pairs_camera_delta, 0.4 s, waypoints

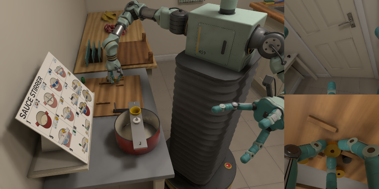R -176 -95 1337, 3 79 62, -100 2 3, 22, tips 0 -18 146, 17 11 146, -17 10 146. L 240 89 510, -88 37 -30, -47 -59 66, 142, tips 0 82 147, 71 -41 147, -71 -41 147. Base. Camera 788, -3 -78 -62

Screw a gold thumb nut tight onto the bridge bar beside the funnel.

R: position x=+38 y=-10 z=-149 rotation rx=-0.6 ry=-12.6 rz=-10.4 grip=-15 thumb thumb_x=+0 thumb_y=+12 thumb_z=-6 index index_x=-14 index_y=-9 index_z=-8 middle middle_x=+15 middle_y=-8 middle_z=-8 | L: position x=+0 y=+0 z=+0 rotation rx=+0.0 ry=-0.1 rz=+0.1 | base forward=+0 left=+0 turn_left=+0.0
